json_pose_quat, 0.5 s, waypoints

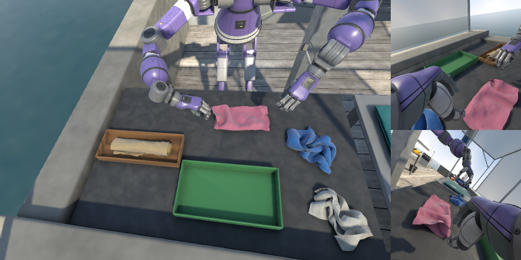R 570 -183 892, 5 37 -93, 13 92 38, 30, tips 15 25 124, 21 69 125, 4 69 125, -13 70 122. L 568 140 981, -17 -38 -91, -91 42 0, 39, tips 15 -20 125, 21 -74 126, 4 -74 126, -13 -74 122. Base. Camera 1119 -97 1647, -52 -13 -85, -7 99 -11
{"right": {"position": [0.570, -0.183, 0.892], "rotation": [0.013, 0.066, 0.979, 0.191], "gripper": 0.030, "thumb": [0.015, 0.025, 0.124], "index": [0.021, 0.069, 0.125], "middle": [0.004, 0.069, 0.125], "ring": [-0.013, 0.070, 0.122]}, "left": {"position": [0.568, 0.140, 0.981], "rotation": [0.180, 0.527, -0.822, 0.116], "gripper": 0.039, "thumb": [0.015, -0.020, 0.125], "index": [0.021, -0.074, 0.126], "middle": [0.004, -0.074, 0.126], "ring": [-0.013, -0.074, 0.122]}, "base": [0.000, 0.000, 0.000]}

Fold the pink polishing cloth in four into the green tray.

{"right": {"position": [0.572, -0.173, 0.891], "rotation": [0.014, 0.057, 0.983, 0.176], "thumb": [0.015, 0.024, 0.124], "middle": [0.004, 0.070, 0.125]}, "left": {"thumb": [0.015, -0.021, 0.125], "ring": [-0.013, -0.073, 0.122]}}
